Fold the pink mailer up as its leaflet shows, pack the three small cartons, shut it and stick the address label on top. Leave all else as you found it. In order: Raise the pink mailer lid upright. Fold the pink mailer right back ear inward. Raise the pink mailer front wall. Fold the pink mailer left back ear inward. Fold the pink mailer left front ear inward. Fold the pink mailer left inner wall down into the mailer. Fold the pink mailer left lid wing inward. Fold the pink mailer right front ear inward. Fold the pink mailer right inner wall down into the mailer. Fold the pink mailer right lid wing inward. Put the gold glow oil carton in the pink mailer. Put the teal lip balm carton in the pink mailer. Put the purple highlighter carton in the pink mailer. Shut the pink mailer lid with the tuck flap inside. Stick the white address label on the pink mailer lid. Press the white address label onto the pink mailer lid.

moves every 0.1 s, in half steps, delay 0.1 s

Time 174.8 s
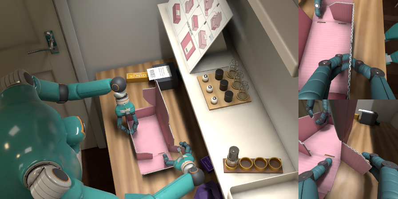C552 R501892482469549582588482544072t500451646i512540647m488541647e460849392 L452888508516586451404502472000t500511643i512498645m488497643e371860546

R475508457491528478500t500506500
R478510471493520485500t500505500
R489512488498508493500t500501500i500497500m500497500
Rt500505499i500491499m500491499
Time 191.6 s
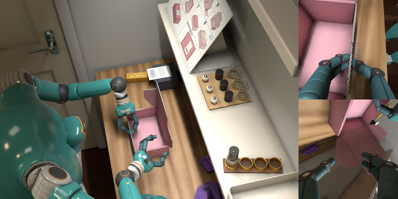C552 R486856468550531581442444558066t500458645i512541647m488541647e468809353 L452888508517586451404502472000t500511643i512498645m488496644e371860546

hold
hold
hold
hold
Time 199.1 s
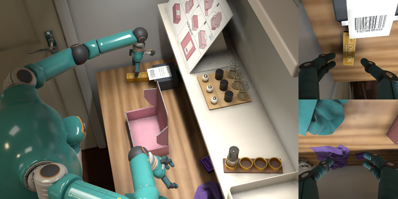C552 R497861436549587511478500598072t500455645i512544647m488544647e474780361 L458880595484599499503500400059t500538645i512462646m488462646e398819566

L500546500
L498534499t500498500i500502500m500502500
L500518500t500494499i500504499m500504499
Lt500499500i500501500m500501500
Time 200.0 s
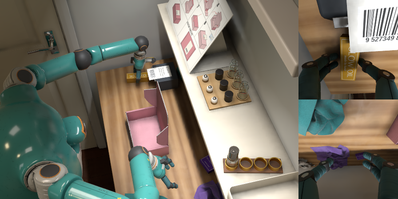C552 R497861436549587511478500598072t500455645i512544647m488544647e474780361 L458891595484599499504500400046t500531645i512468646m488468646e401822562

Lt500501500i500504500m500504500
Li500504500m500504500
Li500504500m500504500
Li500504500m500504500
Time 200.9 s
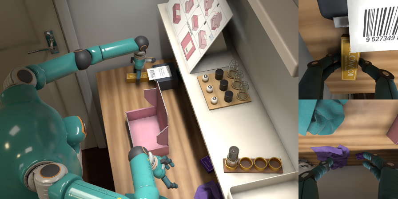C552 R497861436549587511478500598072t500455645i512544647m488544647e474780361 L458891595484599499504500400036t500531645i512478646m488478646e401822562

Lt500494499i500502499m500502499
Li500504499m500504499
Lt500495499i500505499m500505499
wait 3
L486480493500504500500
L472460482500516500500
L472440465500546500500
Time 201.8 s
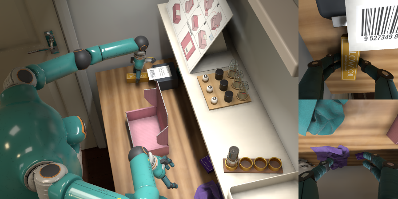C552 R497861436549587511478500598072t500455645i512544647m488544647e474780361 L457890594484599500503500400034t500529645i512478646m488478646e399823564

L483432445499578502500e447490537
L487440428499596502500
L486456413497602501500
L483468401497604501500e468482521
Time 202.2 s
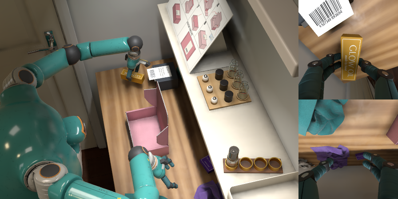C552 R497861436549587511478500598072t500455645i512544647m488544647e474780361 L453877584486599508455501411034t500529645i512478646m488478646e386823572

L482474392499606502500e478474520
L483476382499606502500e490480511
L485484377497606503500
L493484379497606503500
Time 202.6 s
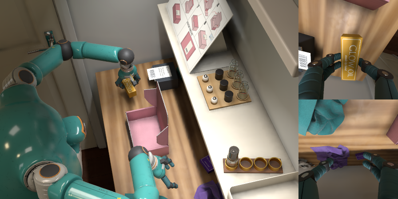C552 R497861436549587511478500598072t500455645i512544647m488544647e474780361 L449871561495599516405501468034t500529645i512478646m488478646e381820576

L499490381497606501500
L516494385497606501500
L537498392499604502500
L562502401499604502500
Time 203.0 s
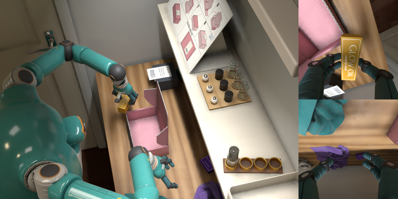C552 R497861436549587511478500598072t500455645i512544647m488544647e474780361 L449869536507599514411500545034t500529645i512478646m488478646e386819573

L582506410499604502500
L575520441498584499500
L555536475498560499500
L531556496500534500500
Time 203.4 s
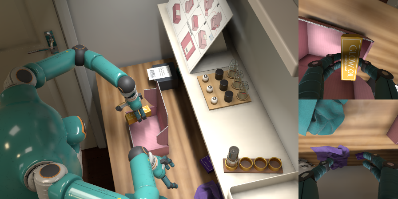C552 R497861436549587511478500598072t500455645i512544647m488544647e474780361 L464871518514599506462499593034t500529645i512478646m488478646e400819564

L514570503e494540485
L502576501
L498572499i500503499m500503499
L499544502t500498500i500501500m500501500
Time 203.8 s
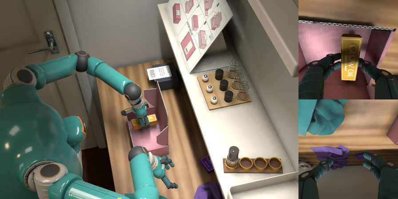C552 R497861436549587511478500598072t500455645i512544647m488544647e474780361 L468885517515599504476500597034t500529645i512478646m488478646e401826561

L499518502t500501500i500499500m500499500
Lt500502500i500498500m500498500
Lt500503500i500496500m500497500
Lt500504500i500495500m500495500
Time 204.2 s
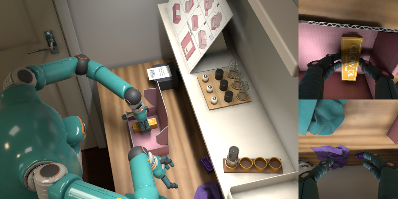C552 R497861436549586511478500598072t500455645i512544647m488544647e474780361 L468890517515599504476499597037t500531646i512477646m488477646e400828560

Lt500504500i500493500m500492500
Lt500504500i500494500
Lt500503500
Lt500503500
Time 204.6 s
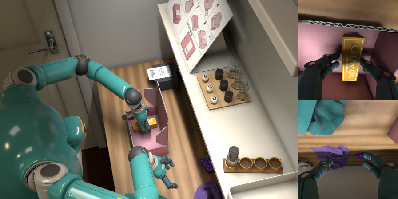C552 R497861436549587511478500598072t500455645i512544647m488544647e474780361 L468891517515599505476499597048t500535646i512470647m488470646e400828560

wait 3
Lt500500499
Lt500499500
L499498502
hold
hold
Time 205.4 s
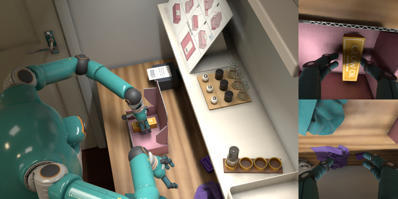C552 R497861436549587511478500598072t500455645i512544647m488544647e474780361 L468891517515599504476499597051t500536645i512469647m488468646e400828560

hold
Le496508499
Le489530490
L499500497e482550479
Lt500499500e480556472
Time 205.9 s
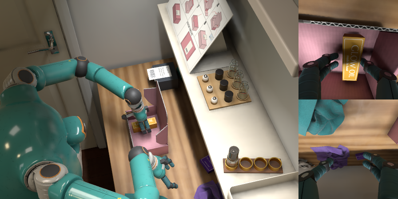C552 R497861436549587511478500598072t500455645i512544647m488544647e474780361 L468890517515599504476500597050t500536645i512469647m488468646e399831559

Le481554468
L500502500t500497500e483552464
Lt500497500e485548463
hold
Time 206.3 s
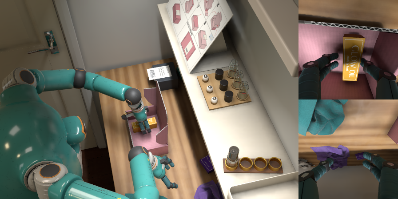C552 R497861436549587511478500598072t500455645i512544647m488544647e474780361 L468890517515599504476500597049t500535646i512469647m488468646e395842552

hold
hold
hold
hold
Re498518493
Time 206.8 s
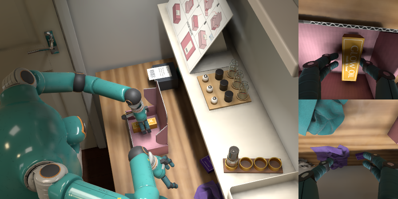C552 R497861436549587511478500598072t500455645i512544647m488544647e474780361 L468890517515599504476500597047t500533646i512469647m488468646e394846550

Re496540486
Re496552482
Re495554484
Re492554487
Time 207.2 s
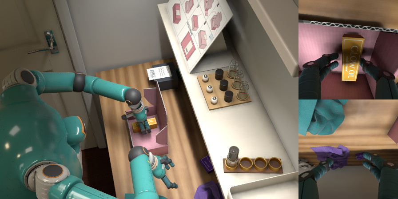C552 R497861436549587511478500598072t500455645i512544647m488544647e473787358 L468891517515599504476500597047t500533646i512469647m488468646e394846550

Re491554489
R500500500498500499500e491558490
Re490562492
Re487560494
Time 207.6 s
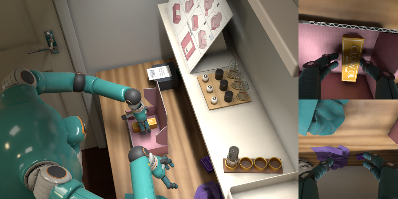C552 R497861436549587511478500598072t500455645i512544647m488544647e472799356 L468891517515599504476500597047t500533646i512469647m488468646e394846550

Re484564497
Re483568500 Le498506495
R499500502e482570504
Re478574507
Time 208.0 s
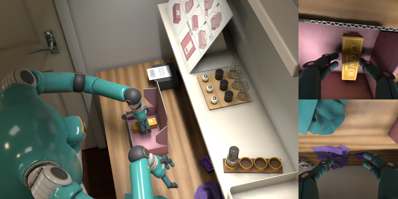C552 R497860436549587511478500598072t500455645i512544647m488544647e469812355 L468890517515599504476500597047t500533646i512469647m488468646e394846549

Re477572511
Re476566513
Re484544509
R500498500
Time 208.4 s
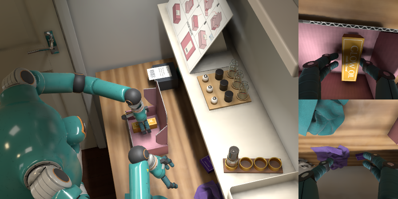C552 R497861436548587511478500598072t500455645i512544647m488544647e464827357 L468891517515599504476500597047t500533646i512469647m488468646e394846549

hold
hold
L498454495
L494410492500498500500i500499500e523464520
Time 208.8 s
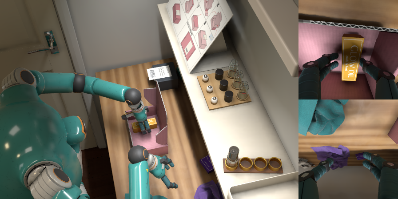C552 R497861436549587511478500598072t500455645i512544647m488544647e463829358 L468890517515599504476500597047t500533646i512469647m488468646e394846549

L477404494500484500500m500499500e519448538
L456428504499464502500t500502500i500498500m500498500e506444549
L448450522500434500500i500498500e493438557
L448468541500408500500t500503500i500497500m500497500e485430561
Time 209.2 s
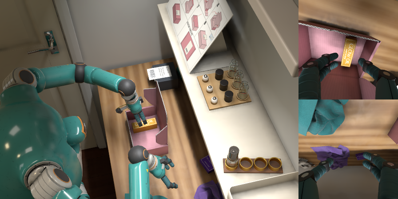C552 R497861436549587511478500598072t500455645i512544647m488544647e463829358 L462871517514599507459500591049t500534646i512467647m488467646e397837556

L449480556498398499500e478422564
L454486567498396499500t500504500i500496500m500496500e474416563
L463490570496394499500t500503500i500497500e472428550
L475494567495394496500t500504500i500496500m500496500e469454536
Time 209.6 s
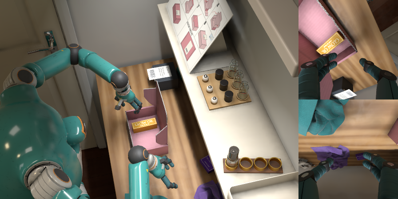C552 R497861436549587511478500598072t500455645i512544647m488544647e463830358 L451867530507599515408500539056t500537646i512464647m488464646e392821569

L482498559492396493500e462484525
L487500557487398487500t500503500i500497500m500497500e452502522
L491500556486398485500
L492502554486398485500t500503500i500497500m500497500
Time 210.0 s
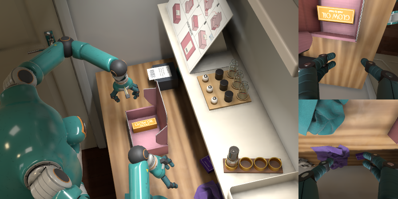C552 R497861436549587511478500598072t500455645i512544647m488544647e463829358 L447867542503599510407507464062t500541646i512461646m488461646e384815576

L496502554488398485500
L501502553489400483500t500504500i500496500m500496500
L505502553489398483500
L510502552489398483500t500503500i500496500m500496500
